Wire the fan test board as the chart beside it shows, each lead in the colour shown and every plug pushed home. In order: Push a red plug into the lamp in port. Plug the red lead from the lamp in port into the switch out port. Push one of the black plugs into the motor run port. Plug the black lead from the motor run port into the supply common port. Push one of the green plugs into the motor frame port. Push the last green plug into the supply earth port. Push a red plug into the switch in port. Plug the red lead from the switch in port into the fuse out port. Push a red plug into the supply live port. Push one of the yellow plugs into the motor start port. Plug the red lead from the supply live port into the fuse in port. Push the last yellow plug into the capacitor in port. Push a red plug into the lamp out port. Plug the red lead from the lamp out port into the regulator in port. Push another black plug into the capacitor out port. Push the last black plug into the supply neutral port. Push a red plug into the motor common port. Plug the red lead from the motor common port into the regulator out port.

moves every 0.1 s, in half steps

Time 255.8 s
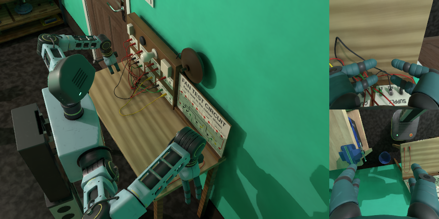C551 R524737368500600500460500592112t519434631i519566631m481566631r481434631e470698317 L435825585514599508460499592025t519520609i519479609m481480609r481520609e372741537

L511488364495560505500
L521490360495566505500
L529492358497570505500
L535494357497572507500
L541498360499572506500e510494508
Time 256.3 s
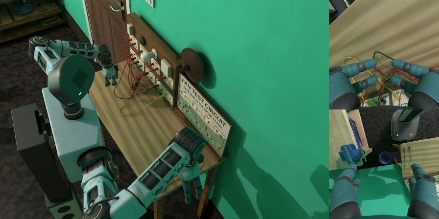C551 R524737368500600500460500592112t519434631i519566631m481566631r481434631e470697317 L438823557512599501503499600025t519520609i519479609m481480609r481520609e365740532

L550502363499574506500e526502522
L560508365499574506500
L569512365499576506500
L573516366501576506500
L577518366501578506500
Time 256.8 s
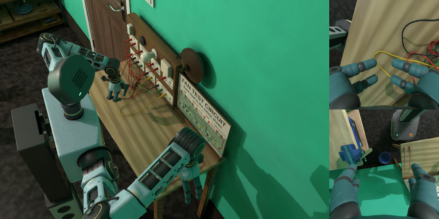C551 R524737368500600500460500592112t519434631i519566631m481566631r481434631e470698317 L450824530507600497552499585025t519520609i519479609m481480609r481520609e376740539

L579518365503576506500
L581518365503576504500
L581518365503576504500e683516531
L582518363502576502500
L582518363504576501500
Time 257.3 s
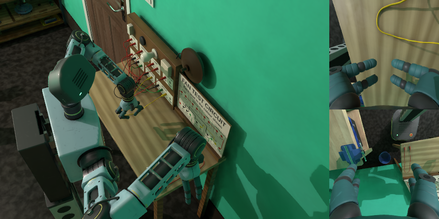C551 R524737368500600500460500592112t519434631i519566631m481566631r481434631e470698317 L466828503501600498588500547025t519520609i519479609m481480609r481520609e410744548

L582518361504576501500
L584518360506576501500
L584518358506576499500
L583518356504578499500e663522405
L583516356504576497500e648516389
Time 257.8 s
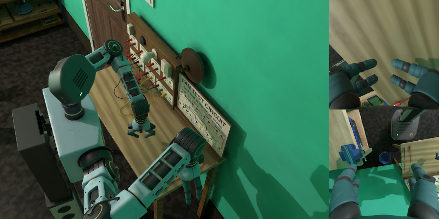C551 R524737368500600500460500592112t519434631i519566631m481566631r481434631e469698317 L482832475500600502600501495025t519520609i519479609m481480609r481520609e447749535

L585516354504576497500e632518376
L585516354505576495500
L583518353505576495500
L581518355503574495500
L571518367503568495500
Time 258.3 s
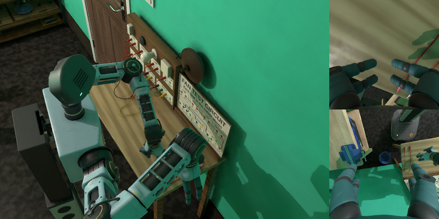C551 R524737368500600500460500592112t519434631i519566631m481566631r481434631e469698317 L499836446502600506584501445025t519520609i519479609m481480609r481520609e470753508

L558520384501558494500
L540520411501544494500
L523520437499530494500
L510518464499516496500
L501514484
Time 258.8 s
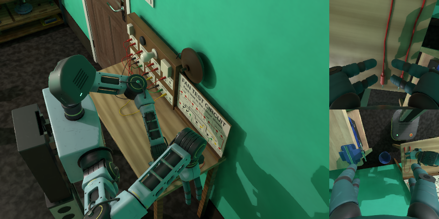C551 R524737368500600500460500592112t519434631i519566631m481566631r481434631e469697317 L507840427506600506564501423025t519520609i519479609m481480609r481520609e474757489

hold
hold
hold
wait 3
L496500503
hold
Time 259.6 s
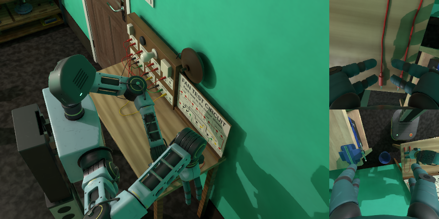C551 R524737368500600500460500592112t519434631i519566631m481566631r481434631e469697317 L507841427507600506563500422025t519520609i519479609m481480609r481520609e474758489

L496500503
hold
hold
L490508502500502500500t500499500i500501500m500501500r500499500
L484516503500504500500t500498499i500504498m500504498r500496498
L482526503t500499500i500501500m500501500r500499500
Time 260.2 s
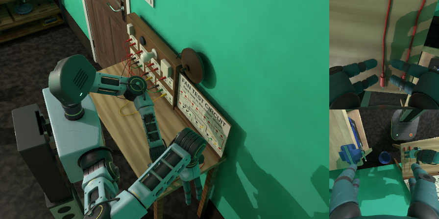C551 R524737368500600500460500592112t519434631i519566631m481566631r481434631e469697317 L505843427507600506562500422022t519519608i519481608m481482608r481518608e474758489

L486532503500504500500t500498499i500503498m500504498r500496498
L492530501t500500501i500500501m500500501r500500501
L494522501t500498499i500503499m500503499r500497499
Lt500500501i500500501m500500501r500500501
Lt500498499i500503499m500503499r500497499
L498504500t500498499i500503499m500503499r500497499
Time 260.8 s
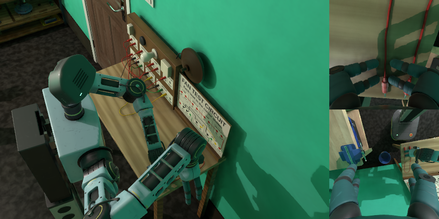C551 R524737368500600500460500592112t519434631i519566631m481566631r481434631e469697317 L504848427506600505561500421019t519518609i519483608m481484608r481516607e473761489

L498504500500500498500m500503499
Lt500498499i500502499r500498500
Li500502500m500502501r500498501
Lt500500502i500498502m500497504r500503504
Li500498502m500496504r500504504
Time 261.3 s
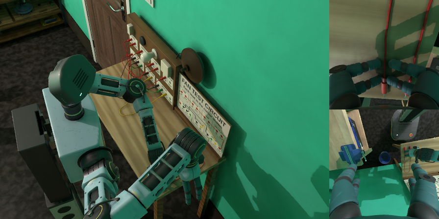C551 R524737368500600500460500592112t519434631i519566631m481566631r481434631e469697317 L504848427507600505561500421013t519515607i519486607m481488606r481513606e473761489

Lm500494504r500505504
Lm500494504r500506504
Lm500494505
Lm500494505r500506505
Lm500493505r500506505
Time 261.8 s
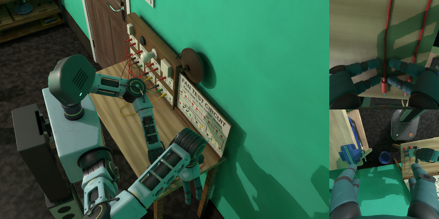C551 R524737368500600500460500592112t519434631i519566631m481566631r481434631e469697317 L504848427507600505561500421015t519516609i519484609m481486608r481514608e473761489

Lr500506505
Lm500493505r500507505
Lt500495500i500505500m500503502r500497502
Lm500504501r500496501
Lt500495500
